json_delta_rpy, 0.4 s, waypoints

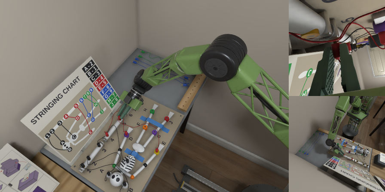R 921 453 51, -15 84 -52, -98 -18 0, 12. Base. Camera 400 695 979, 47 -38 -80, -62 -78 0

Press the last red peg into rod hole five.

{"arm": {"position": {"x": -0.8, "y": 0.7, "z": -10.9}, "rotation": {"roll": -0.3, "pitch": 0.1, "yaw": 0.0}, "grip": 0.00}}
